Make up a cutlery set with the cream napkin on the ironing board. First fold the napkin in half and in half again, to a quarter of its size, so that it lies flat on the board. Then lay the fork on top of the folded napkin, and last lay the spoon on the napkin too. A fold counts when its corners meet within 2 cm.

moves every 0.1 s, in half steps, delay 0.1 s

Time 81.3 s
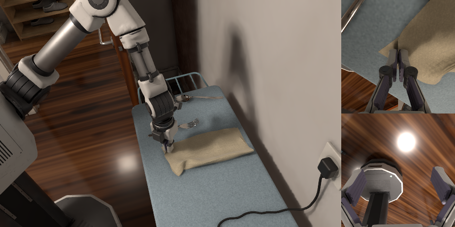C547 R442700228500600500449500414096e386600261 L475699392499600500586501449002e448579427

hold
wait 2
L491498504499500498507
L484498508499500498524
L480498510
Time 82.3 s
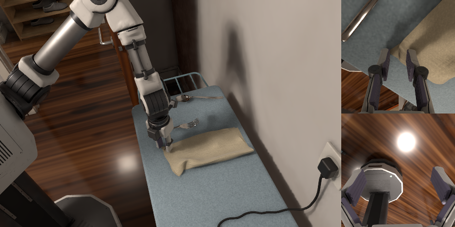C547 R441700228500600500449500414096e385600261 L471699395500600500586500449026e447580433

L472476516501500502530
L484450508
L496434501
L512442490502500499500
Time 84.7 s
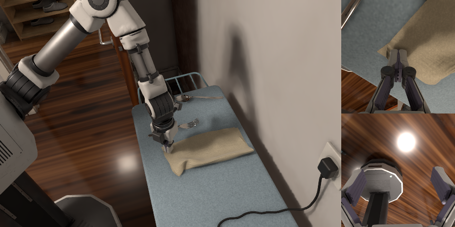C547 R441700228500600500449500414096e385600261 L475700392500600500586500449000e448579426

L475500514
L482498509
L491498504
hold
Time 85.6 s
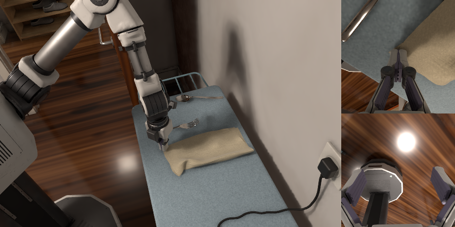C547 R441700228500600500449500414096e386600261 L471700394500600500586500449000e448580431

L497502499
L497502499
L496502501
L497502502
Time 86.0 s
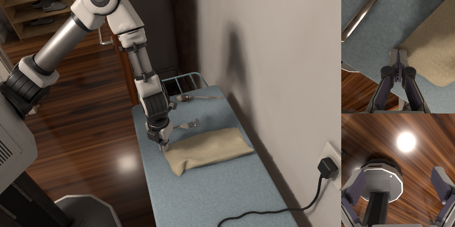C547 R442700228500600500449500414096e386600261 L471701394500600500586500449000e448580430

L497502502
hold
hold
L498476501
L500454500501498502540
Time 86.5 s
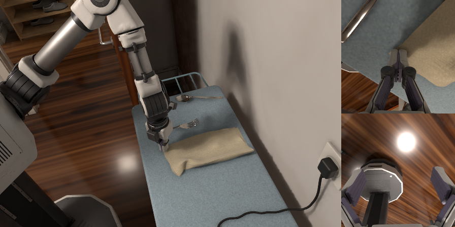C547 R441700228500600500449500414096e386600261 L471701394500600500586500449000e448580431

L507446496501490502540
L513454494500480500540
L519466492502474499540
L522476493500472500500
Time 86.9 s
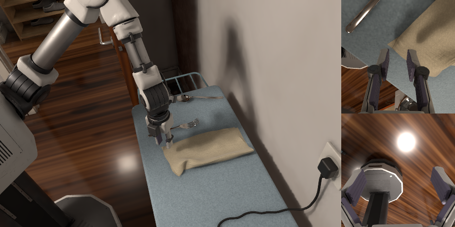C547 R441700228500600500449500414096e385600261 L473692394500600500589500455039e444575432

L514486496500482500500
L503494498500492500500
hold
L496498501
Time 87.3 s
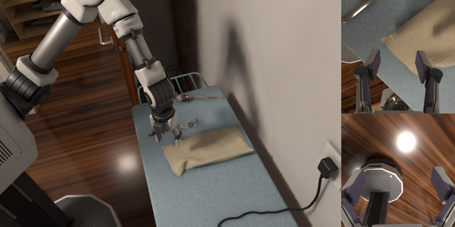C547 R442700228500600500449500414096e386600261 L477689393499600500594501467056e443574431

hold
hold
L530498502500490500503
L565496505500480500500
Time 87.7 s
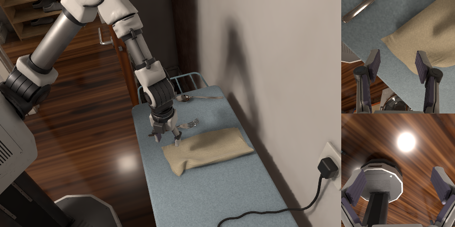C547 R441700228500600500449500414096e386600261 L477689393499600500594501467056e443574431

L595496507502474499500
L607496507501470497500
L611494506501468497500
L614494507501466497500
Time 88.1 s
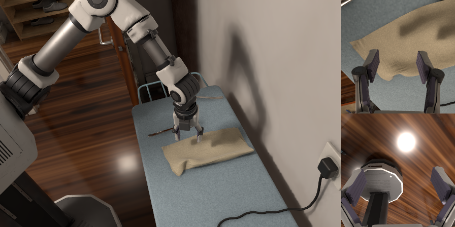C547 R442700228500600500449500414096e386600261 L497689394499600500599501486059e448579427

L614494507501466497500
L614496507501466497500
L614498507501466497500
L607504507501468497500
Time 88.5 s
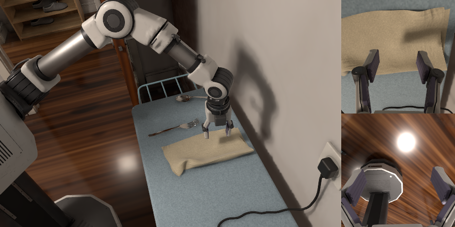C547 R441700228500600500449500414096e385600261 L520688396499600500600501510059e456589418

L580520505501476497500
L547536503499486496500
L517528501
L503510501
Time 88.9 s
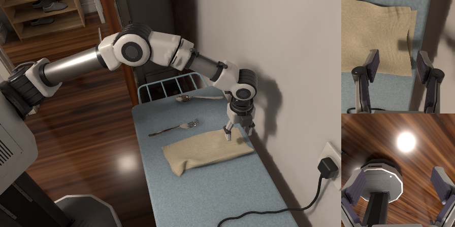C547 R442700228500600500449500414096e385600261 L535693396499600500597501524059e463606410

hold
hold
hold
L496506501
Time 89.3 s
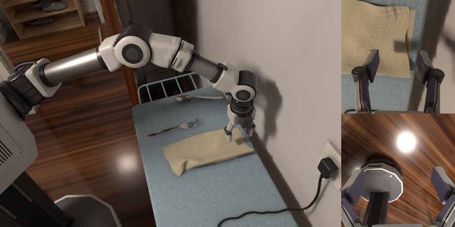C547 R441700228500600500449500414096e385600261 L536694396500600500597500524059e464607410

L496522501
L496534501
L497538499
L496532498
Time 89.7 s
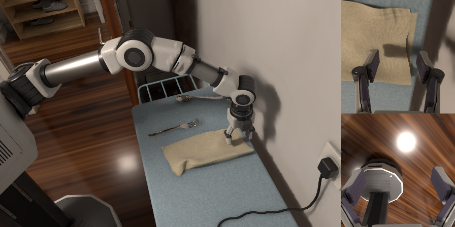C547 R441700228500600500449500414096e385600261 L536699397500600500597500524059e464609410

L496518498500500500500
L496508501
hold
L498506501502500499500
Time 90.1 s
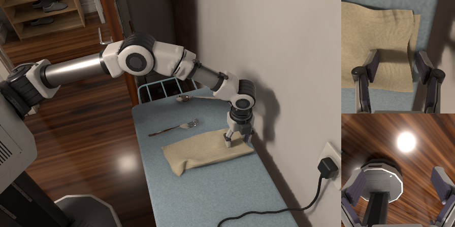C547 R441700228500600500449500414096e385600261 L535702396500600500597500524059e465613409

hold
L497506499502500499491
L493504500
L490504499501500497486
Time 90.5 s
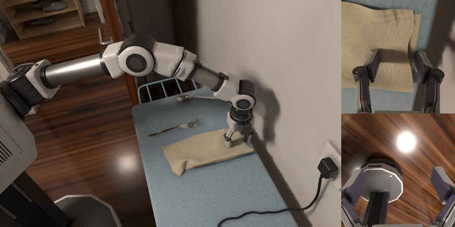C547 R441700228500600500449500414096e386600261 L535702396499600500597501524052e465613409

L490506499
L492506498501500497490
L490506499
L492506498501500497490
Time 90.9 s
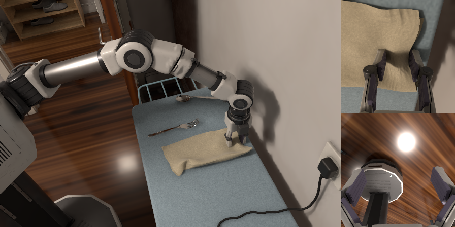C547 R441700228500600500449500414096e386600261 L533701396499600500597501524035e465610409

L490506499501500497490
L490506499501500497490
L490506499500498500494
L490504499500498500494
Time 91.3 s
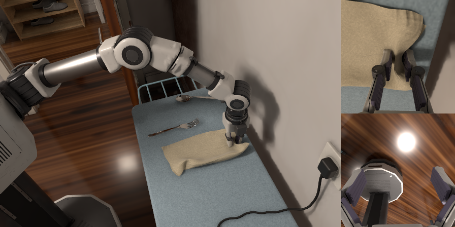C547 R441700228500600500449500414096e386600261 L531701395500600500597500524018e464608410

L487504499
L487504499501500497491
L487506499
L487504499500500500500
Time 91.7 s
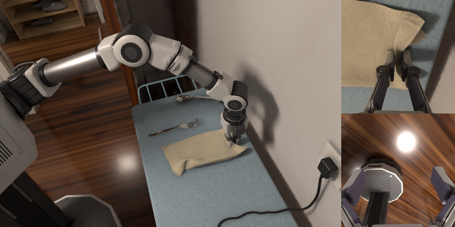C547 R441700228500600500449500414096e385600261 L530701395500600500597500524008e463606410

L486506497
L486506497
hold
L493504500
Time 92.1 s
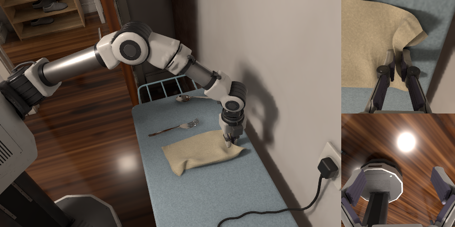C547 R441700228500600500449500414096e385600261 L529701395500600500597500524008e463605410

hold
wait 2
L484476498
L472456494
L458442491498500501495
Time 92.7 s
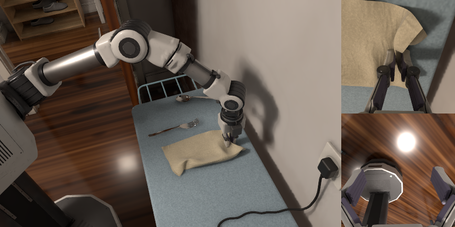C547 R442700228500600500449500414096e385600261 L527699394500600500597500524007e462603411

L447444489
L442450488
L436460487
L433472484
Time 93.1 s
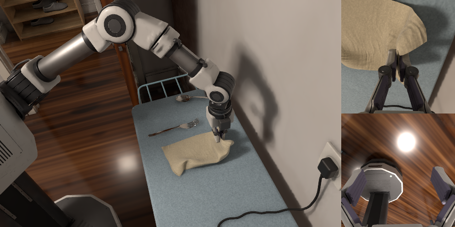C547 R441700228500600500449500414096e385600261 L517689392500600500597500524004e457591415

L428482485
L428494485
L428504485
L434514486
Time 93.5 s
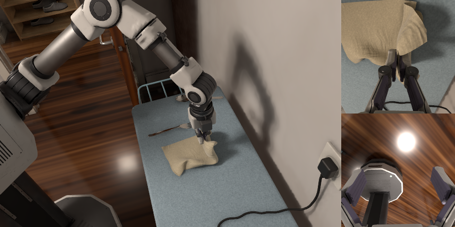C547 R441700228500600500449500414096e385600261 L504686389500600500597500524004e451581418

L441518486
L449522488
L453524490500500500500
L454524492
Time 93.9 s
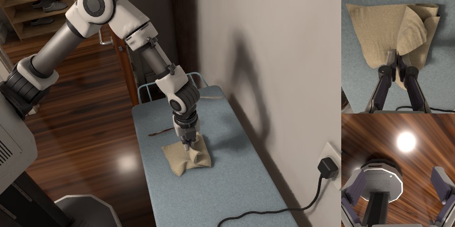C547 R441700228500600500449500414096e385600261 L492691386500600500597500524004e448578417

L457524492
L460524493
L464522492
L478512495
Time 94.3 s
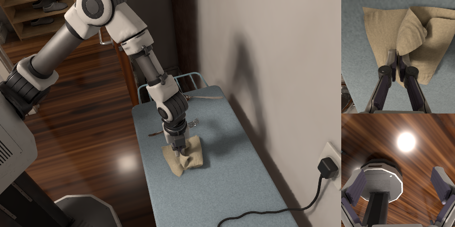C547 R441700228500600500449500414096e385600261 L485696384500600500597500524004e448578415

L490504499
hold
hold
L496500501
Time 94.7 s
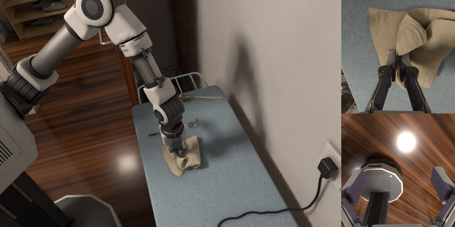C547 R441700228500600500449500414096e385600261 L483697384500600500597500524004e448578414

hold
L489500498500500500511
L476500496
L467500493500500500540
L464500492500500500535
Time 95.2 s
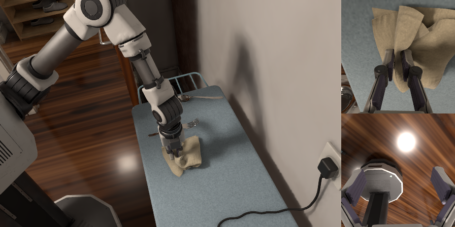C547 R441700228500600500449500414096e385600261 L481697383500600500597500524015e448577413

L464500492
L460496493
L460482493
L467460493
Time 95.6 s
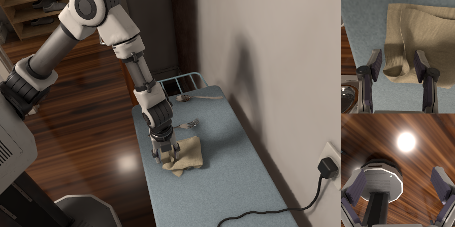C547 R441700228500600500449500414096e385600261 L474697382500600500597500524050e446575411

L480446510500506500510
L490446540498514501500
L498462559499520503500
L503480563501520502500
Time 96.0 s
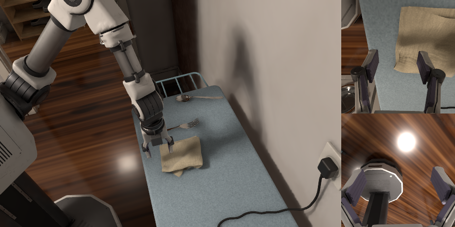C547 R441700228500600500449500414096e386600261 L470688384500600500598500520060e440568418

L503494548503516501500
L502498525
hold
hold
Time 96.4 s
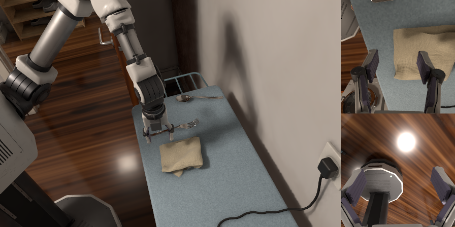C547 R442700229500600500449500414096e386600261 L470686393499600500600501509060e439571434

hold
hold
hold
L497498502
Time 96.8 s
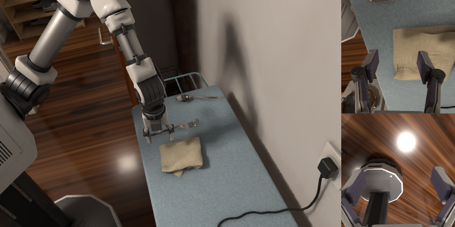C547 R441700228500600500449500414096e386600261 L470686393499600500600501509060e439571434

L497498502
hold
L497498502
hold
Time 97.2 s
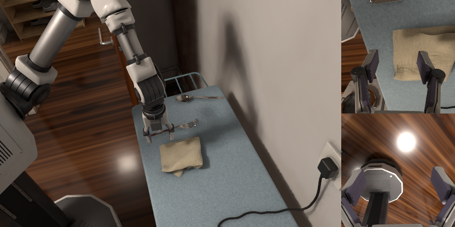C547 R441700228500600500449500414096e386600261 L470686393499600500600501509060e439571434

hold
L497498507500514500470
L500498514500530500500
L500498519499538498500
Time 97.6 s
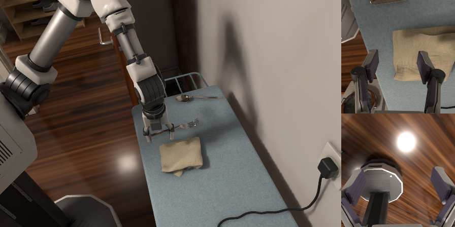C547 R441700228500600500449500414096e386600261 L470686394499600500600501506060e439572435

L501496521499540498500
L501496521500538500500
L500498519500538500500
L500498519500538500500
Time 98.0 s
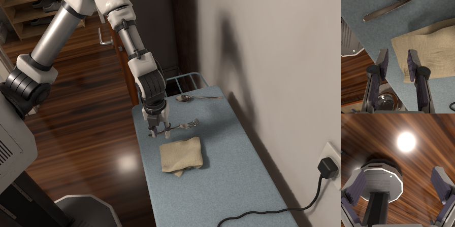C547 R441700228500600500449500414096e386600261 L471685398500600500598500479030e439574443

L500498519502538499500
L500496519502538499500
L499496517500538500500
L500496519500538500500
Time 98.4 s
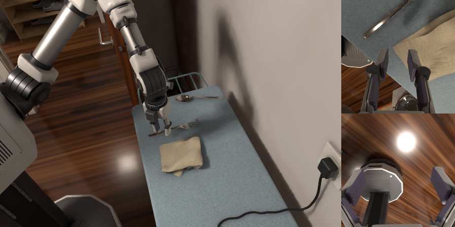C547 R441700228500600500449500414096e386600261 L472685402500600500588500453030e438578450

L500498519500538500500
L500498519502538499500
L500496519502538499500
L500496519500538500500
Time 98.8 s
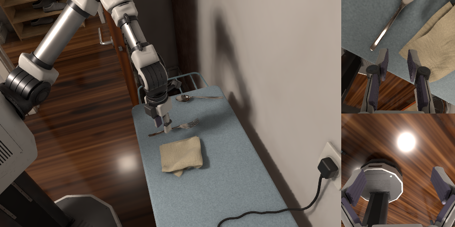C547 R441700228500600500449500414096e386600261 L473685406500600499572500431030e437581457

L500498519500538500500
L500498519500538500500
L499498517502538499500
L500500514502538499500
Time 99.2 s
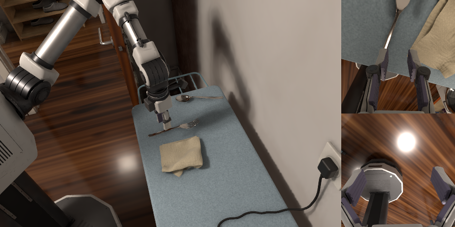C547 R441700228500600500449500414096e386600261 L474685410500600499551500414030e436586464

L499502513500538500500
L500508514500530500500
L500514514500520500500
L498512511502510499500
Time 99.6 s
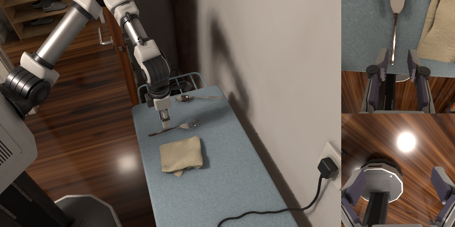C547 R441700228500600500449500414096e386600261 L474686412500600499528499404030e435590468

hold
hold
hold
hold
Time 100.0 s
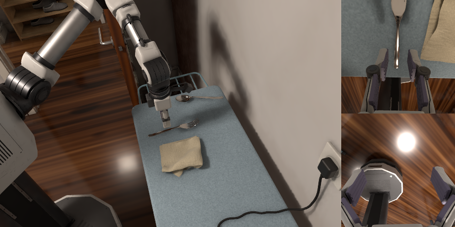C547 R442700228500600500449500414096e386600261 L474688414500600500523500403030e436593470

hold
L497498499
hold
hold
hold
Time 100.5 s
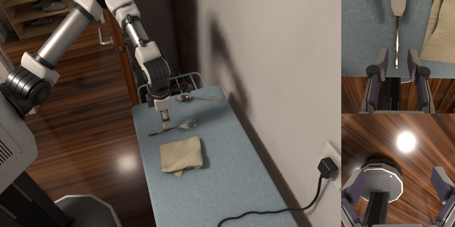C547 R441700228500600500449500414096e386600261 L474688414500600500524500403030e436592469

L497520502
L498542504500498500500
L498550504
L497542502
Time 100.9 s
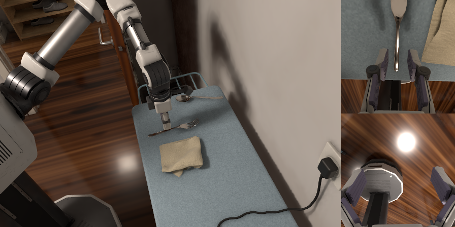C547 R441700228500600500449500414096e385600261 L474692414500600500524500403030e437594468

L496534501
L496530501
L496518501
hold
